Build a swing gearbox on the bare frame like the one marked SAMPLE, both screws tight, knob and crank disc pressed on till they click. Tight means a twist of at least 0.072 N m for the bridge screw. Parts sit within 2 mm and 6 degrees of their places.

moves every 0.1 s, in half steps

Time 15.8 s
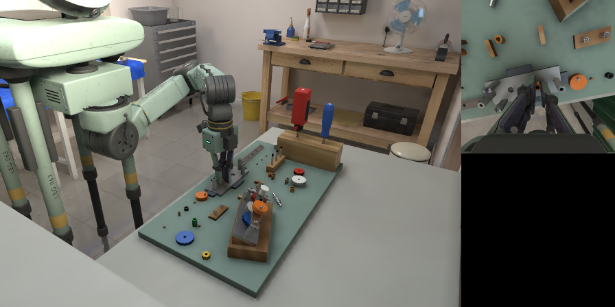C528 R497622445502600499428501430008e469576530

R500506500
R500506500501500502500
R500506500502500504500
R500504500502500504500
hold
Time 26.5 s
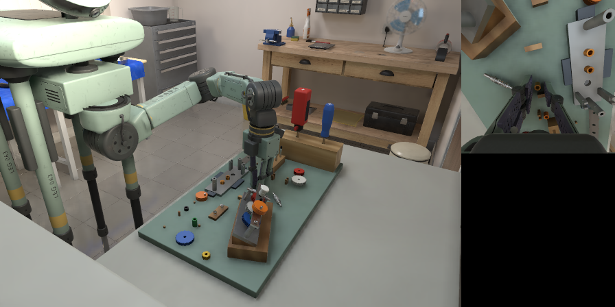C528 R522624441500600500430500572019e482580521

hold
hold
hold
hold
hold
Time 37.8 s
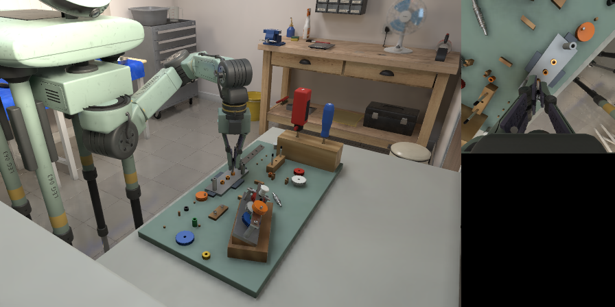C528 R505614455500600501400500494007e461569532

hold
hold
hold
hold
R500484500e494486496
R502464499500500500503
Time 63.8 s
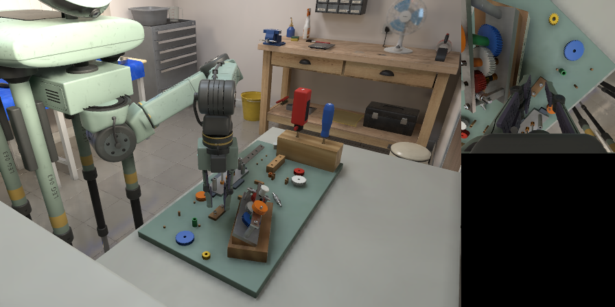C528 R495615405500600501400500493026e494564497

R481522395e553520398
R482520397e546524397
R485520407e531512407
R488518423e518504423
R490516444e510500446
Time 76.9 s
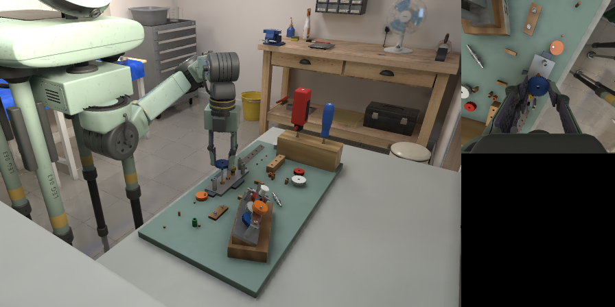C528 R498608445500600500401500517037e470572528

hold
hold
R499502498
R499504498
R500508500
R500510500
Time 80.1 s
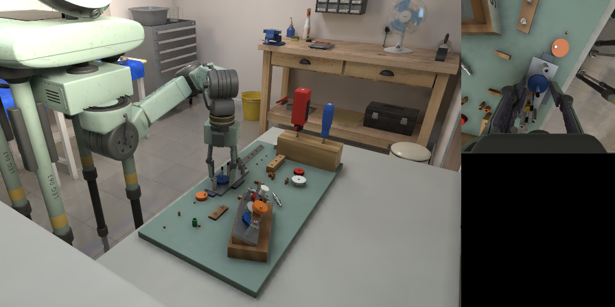C528 R497617445500600500402500521046e470575529

R512422502500520500504e492450486
R544448501500524500500e518486482
R580486504500524500500e537514478
R597516505501524502500e534508477
R602526506500524500500e527494476
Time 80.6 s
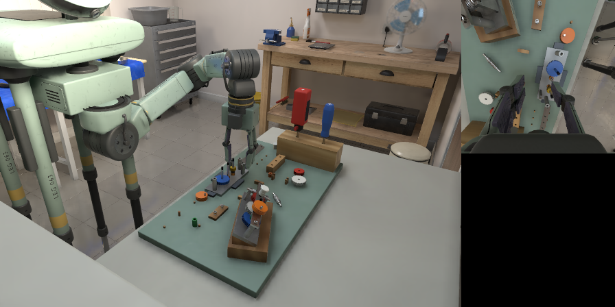C528 R511607446499600500408499540050e474570524

R604528507501524497500e532502474
R604528507501524497500e541520473
R604530507499524498500e545528468
R602530506499522498500e543526467
R591528506501522497500e540522466
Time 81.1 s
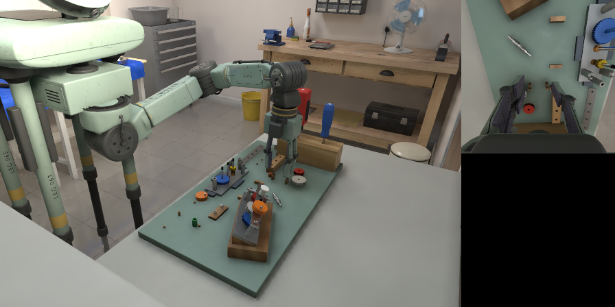C528 R539614447499600499419499559050e484574516

R575524504501522497500e532518472
R553520502501520497500
R531518502501516497500
R513512501499510498500
R506508500
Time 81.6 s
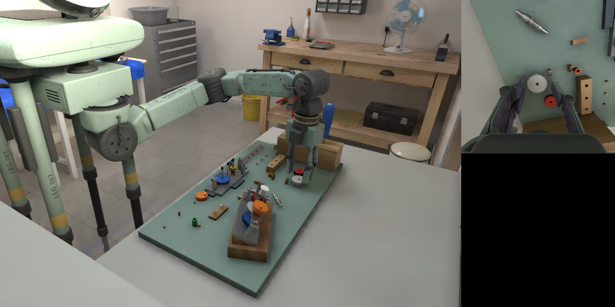C528 R551619448499600500430500571050e490578511

hold
R500502500
hold
hold
R500506500
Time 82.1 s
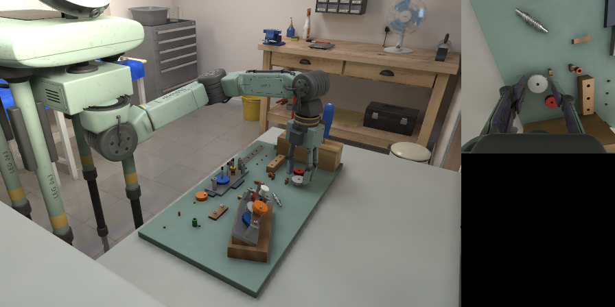C528 R551620448500600500430500571050e490578512

R500512500
R500514500
R502514499
R500510500
R500506500
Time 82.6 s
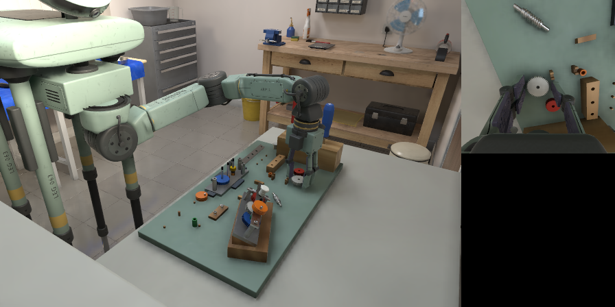C528 R551623448500600500430500571050e490580512

hold
hold
R500500500500502500476
hold
hold
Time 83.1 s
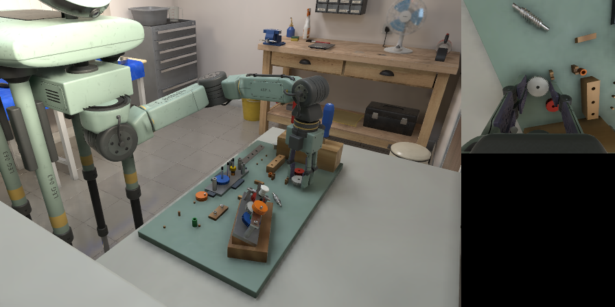C528 R551623448500600500430500572039e490580512

hold
hold
hold
hold
hold
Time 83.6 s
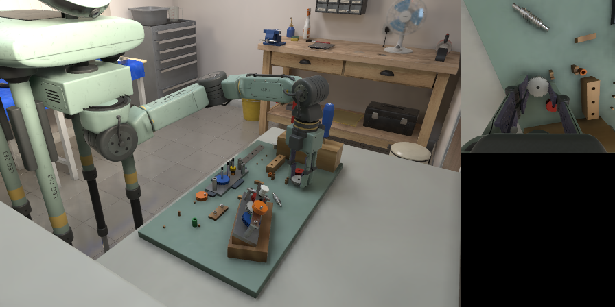C528 R551623448500600500430500572037e490580512

R499480498
R496462500e496474495
R470452501
R443454504
R421464507
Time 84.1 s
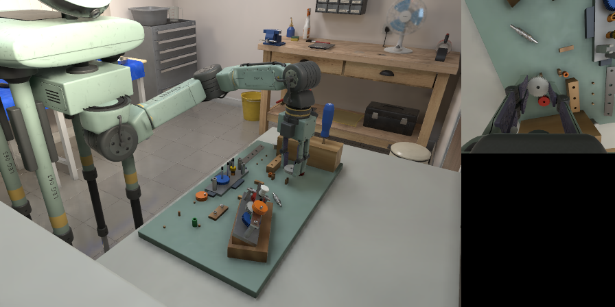C528 R543613448500600500430501572037e487575514

R405474506e455484542
R401482506e454486541
R398482505e453488539
R401482506e455492533
R401482506e455490532
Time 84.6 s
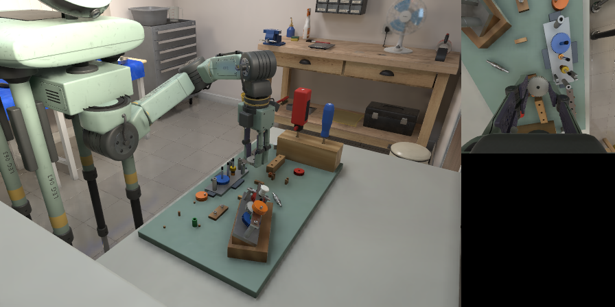C528 R517608450501600500430501572037e474572525

R412484506
R426488504
R448496504
R467502503
R483504501
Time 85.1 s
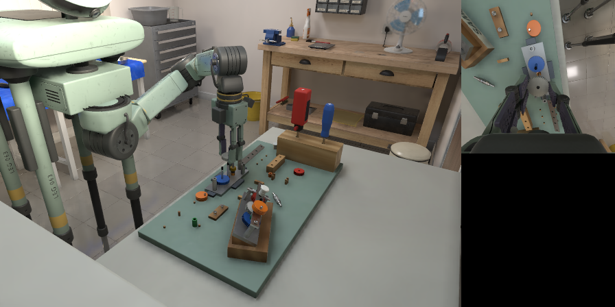C528 R501606451500600500430500572037e467571530

R496504500
hold
R500502500
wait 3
R500502500
R500504500e494492500
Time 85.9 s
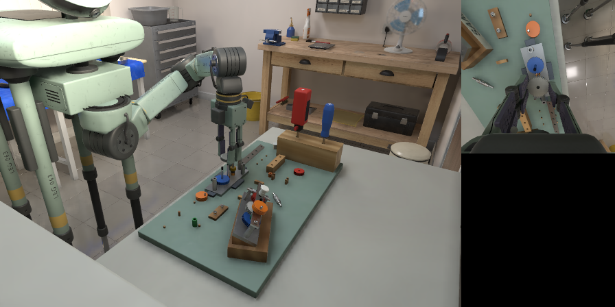C528 R501607451500600500430500572037e467572530

R500506500e490488502
R500508500e487484501
R500514500e486484502
R500520500e486488503
R500528500
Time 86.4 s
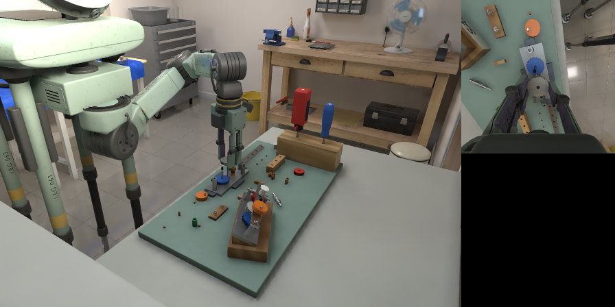C528 R501610451500600500430500572037e464568531

R500532500
R500532500
R500528500
R500520500
R498514501
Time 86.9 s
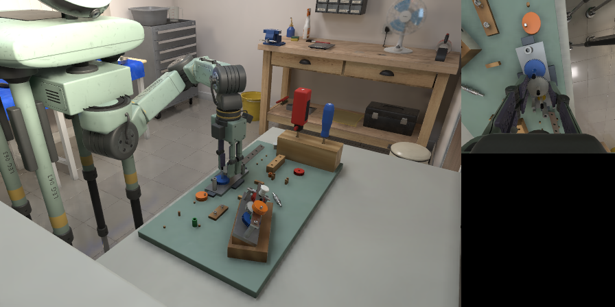C528 R501618451500600500430500572037e464572532

R500510500e496496502
R500506500e494494502
R500502500e498498501
hold
hold
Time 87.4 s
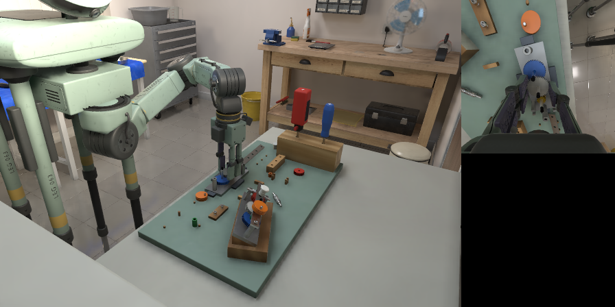C528 R501619451500600500430500572037e464572532

R500500500500500500510
R500500500500500500509
hold
hold
hold
hold
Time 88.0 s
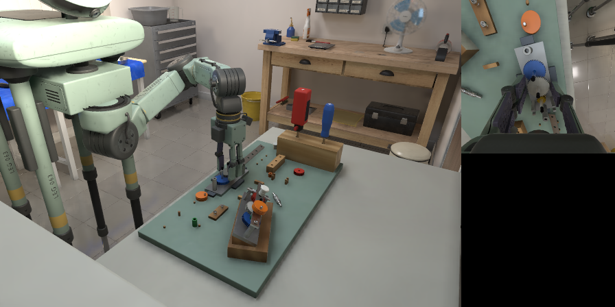C528 R501619451500600500430500572046e464572532

R500482500500490500500
R504460500500480500496
R521442504500470500500
R542442509500466500500e499456481
R568468513500462500500e509466479
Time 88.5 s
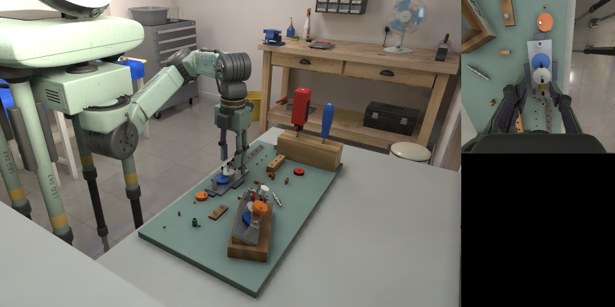C528 R506609452500600499418500557042e463565530

R589502517502460499500e523484477
R597530521500462500500e531502481
R595542520500462500500e534508482
R580544517501462497500e530510483
R564544513501462497500e524510486
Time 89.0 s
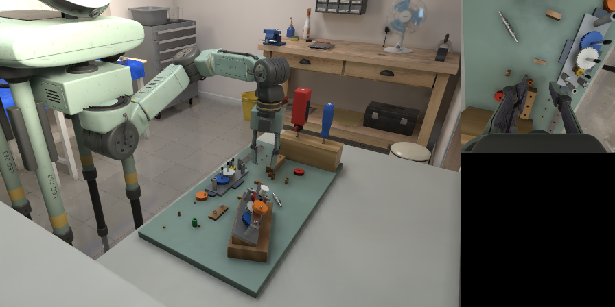C528 R529614457499600500403499524042e471564524

R540538507501466497500e515510494
R521528504499474498500e507504497
R510516503499484498500
R503508501
R500504500
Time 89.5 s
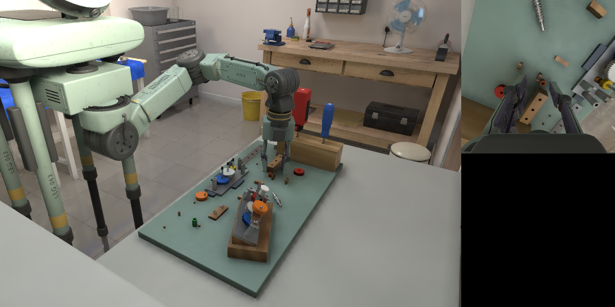C528 R535621458500600500400500504042e473566523

hold
R500500500500498500500
hold
hold
R500508500500502500500
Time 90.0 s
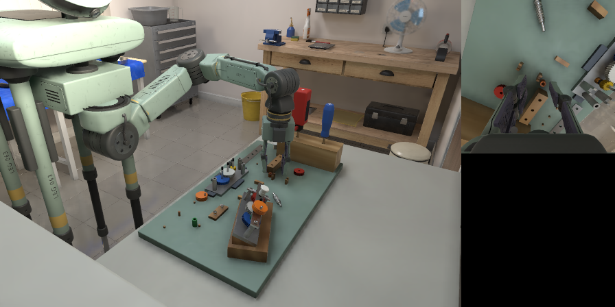C528 R535621458500600500400500503042e473566523

R500514500
R500518500500504500500
R500516500
R500510500500502500500
R500506500500502500500
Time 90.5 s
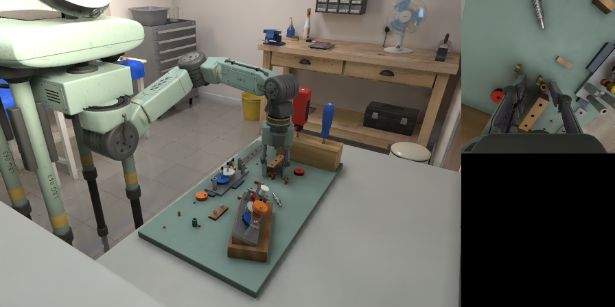C528 R535625458500600500400500506042e473568524

hold
hold
R500498500500500500460
R500500500500500500460
R500500500500500500460
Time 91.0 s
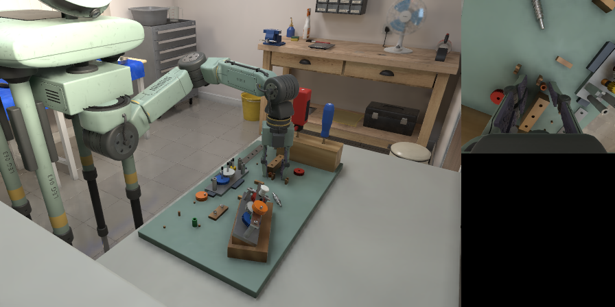C528 R535625458500600500400500506038e473568524

R500500500500500500462
hold
hold
hold
hold
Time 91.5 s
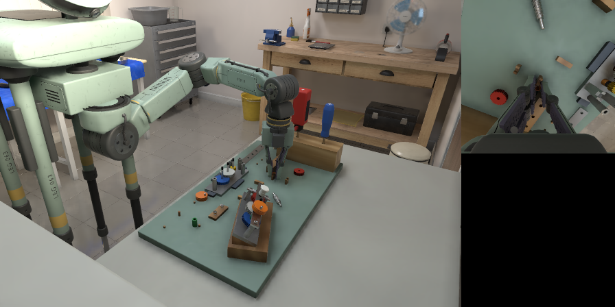C528 R535625458500600500400500506009e473568524

hold
hold
hold
hold
R500480500500504500500
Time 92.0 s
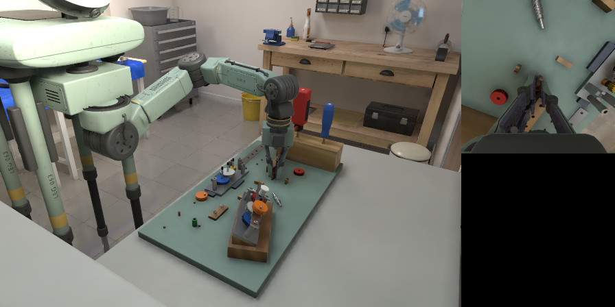C528 R535625458500600500400500506008e473568524

R500456500500508500500e495480493
R497430499500512500500e494468490
R488420498500516500500e492472492
R455436490500518500500e490502508
R418466484500518500500e479516524
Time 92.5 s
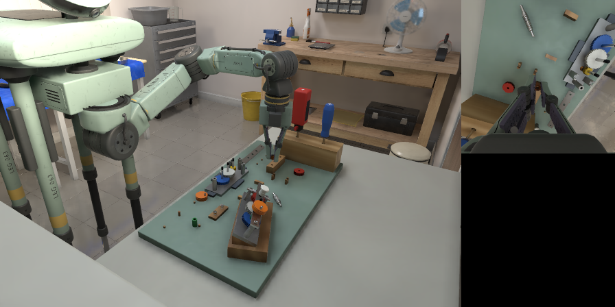C528 R531609457500600500402500518008e471564524

R399488481501516502500e468510528
R395496481501516502500e466500523
R403502479501518502500e470502521
R420502483499518503500e478504515
R443506489499514503500
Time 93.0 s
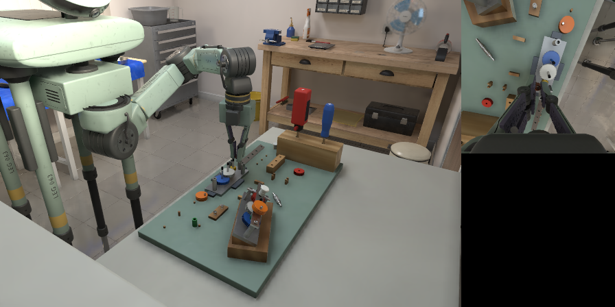C528 R506607452501600500406501534008e463565530

R465508493499510503500
R481508495499508503500
R493506499
R500504500
hold
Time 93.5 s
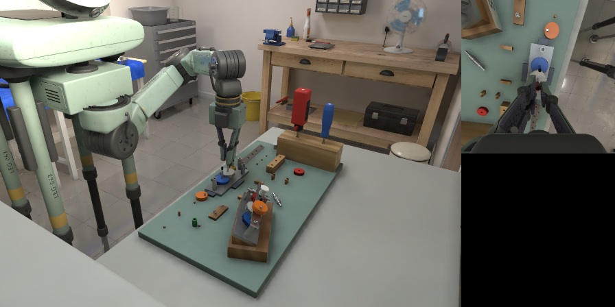C528 R501608451500600500408500539008e463567531

hold
hold
R500502500
R500504500
R500506500
R500510500
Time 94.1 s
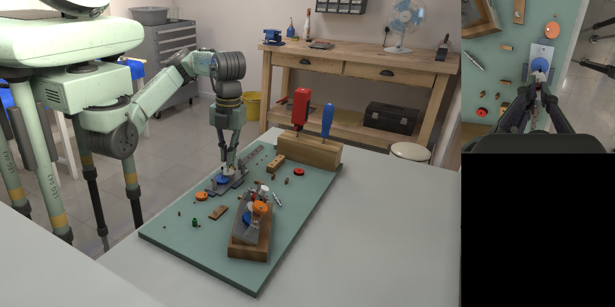C528 R501609451500600500408500539008e463567531

R500514500
R500518500
R500522500
R500524500e498504501
R500522500
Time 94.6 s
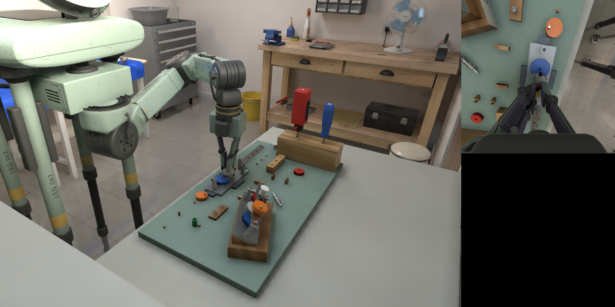C528 R501615451500600500408500539008e463569532

R500514500
R500510500
R500506500
hold
hold
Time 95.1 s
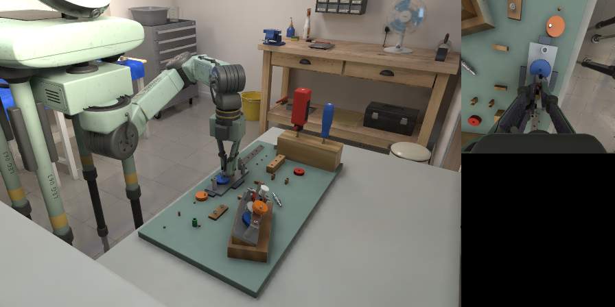C528 R501617451500600500408500539008e463570532

R500500500500500500510
R500500500500500500509
hold
hold
hold
hold
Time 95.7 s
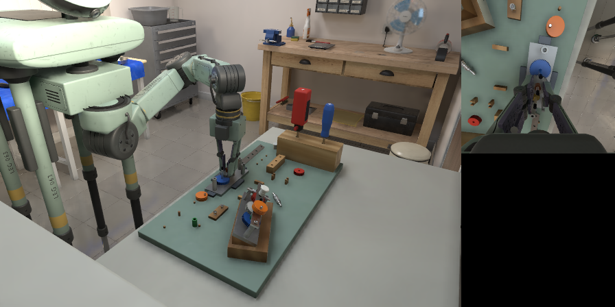C528 R501617451500600500408500539017e463570532

R500482500500502500500
R503462501
R514448503500504500500
R533450506500506500523e509478485
R558476511500506500500
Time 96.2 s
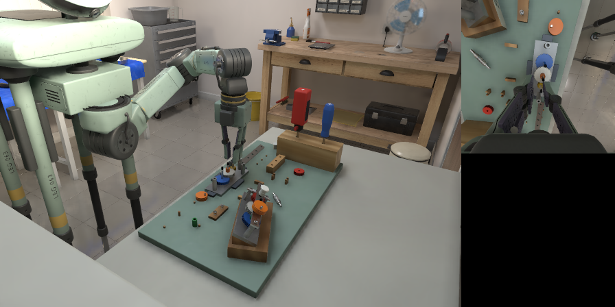C528 R506606452500600499409500542019e464567530

R580508517502506499500
R592526518502506499500
R594530518500506500500e536520483
R592528518500506500500e534516482
R594528518501506497500e537518478
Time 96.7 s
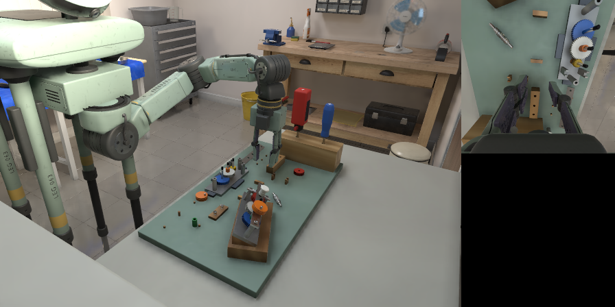C528 R530612457499600500412499547040e473571525

R594528518501506497500e540520475
R594530518501506497500e539520473
R582526516499506498500e535518475
R568522513499506498500e528514478
R549520510501506497500
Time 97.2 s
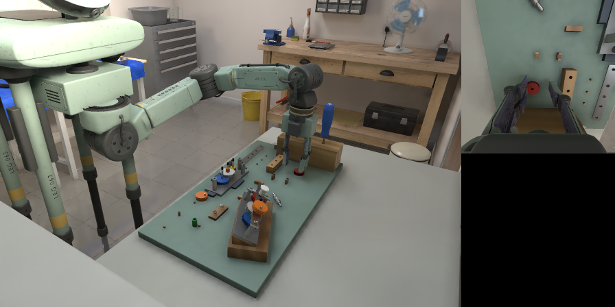C528 R551619461499600500415499552040e483576518

R528518506
R513512501
R504506500
hold
hold
hold
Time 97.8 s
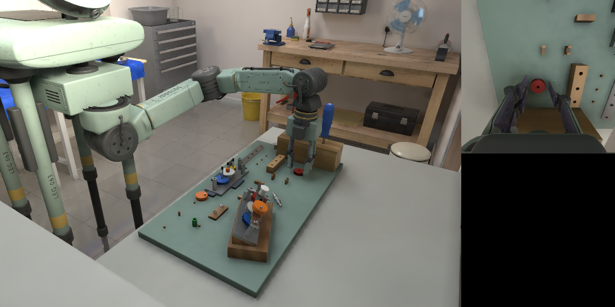C528 R553621461500600500415500553040e485577517

R500508500
R500514500500502500500
R500516500
R500514500
R500510500
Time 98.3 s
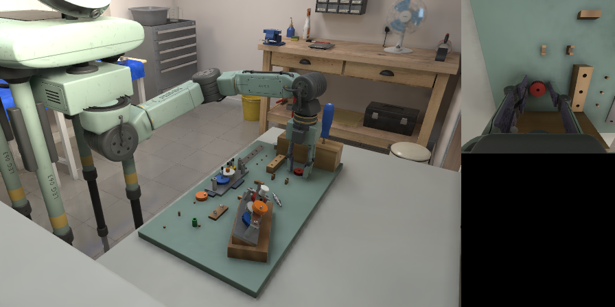C528 R553624461500600500416500554040e485579518

R500506500
hold
hold
R500500500500500500477
hold
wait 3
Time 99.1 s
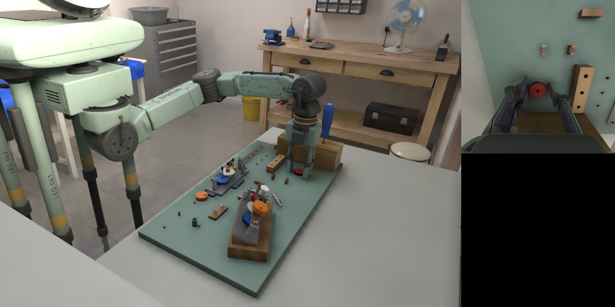C528 R553625461500600500415500553037e485580518

hold
hold
hold
hold
hold
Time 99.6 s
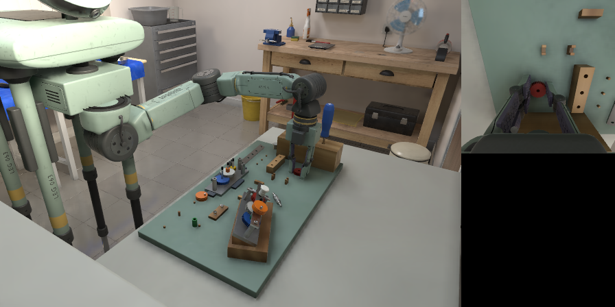C528 R553625461500600500416500553027e485580518

hold
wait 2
R487488499500502500500
R471478497500504500500
R448470495500506500500e472482522
R430468492500510500500e466480527
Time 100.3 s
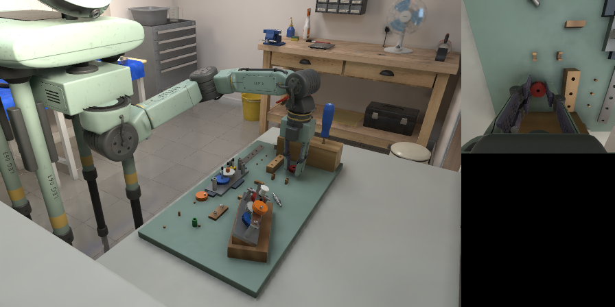C528 R547621461500600500417500556027e482578520

R416464491500510500500e460482529
R412464491499510503500e461484527
R409466490499510503500e460482525
R409466490499510503500
R407466490499510503500
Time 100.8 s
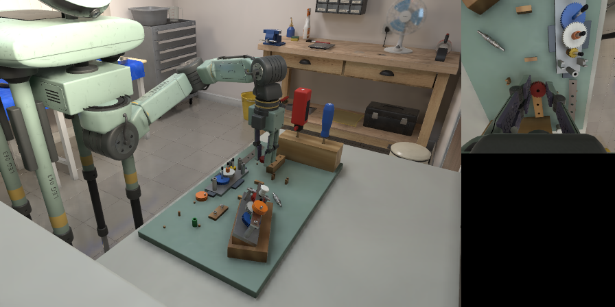C528 R525612458501600500423501563027e471573528

R409468490499510503500e465488519
R419478492501510502500e467488516
R430486492501510502500e473492513
R452500494499508503500e480492508
R472510496499508503500e483490505
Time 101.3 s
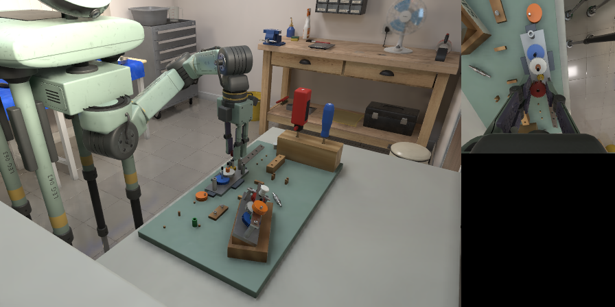C528 R505607456501600500428501570027e462570532

R491510499e486486502
R498506501e488484498
Re493488499
hold
hold
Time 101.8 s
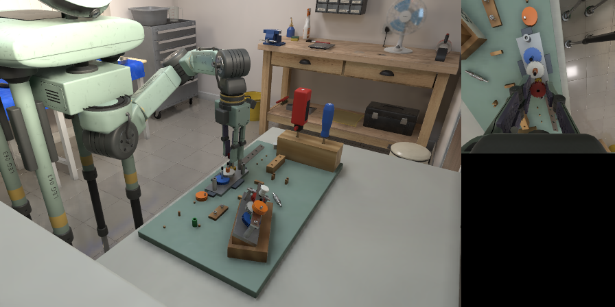C528 R504608456500600500430500571027e460567532

R500502500
R500504500501500502500
R500506500
R500508500
R500514500
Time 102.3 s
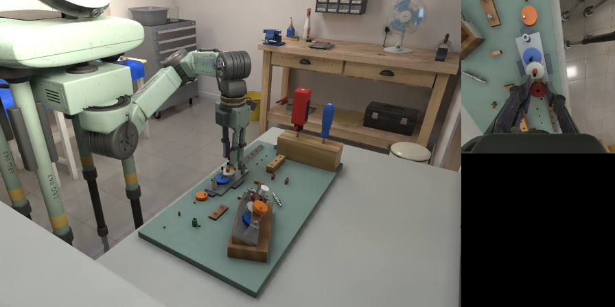C528 R504610456499600500430499571027e460568532

R500518500
R500524500
R500524500
R500520500
R500514500e498500501
